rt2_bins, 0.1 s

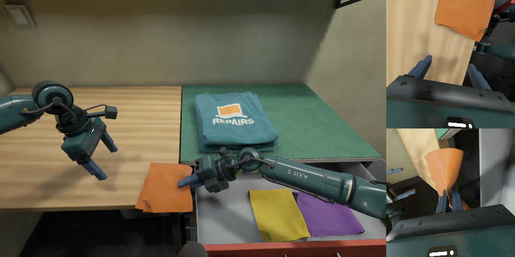R 434 29 810, -1 85 -53, 1 -53 -85, 9. L 453 235 895, 0 -25 -97, -100 -2 0, 87. Base. Head 0 40. Camera 114 0 1296, 77 0 -64, 0 -100 0

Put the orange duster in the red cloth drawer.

0 128 121 128 127 128 128 236 128 128 128 128 128 128 54 128 128 128 128 128
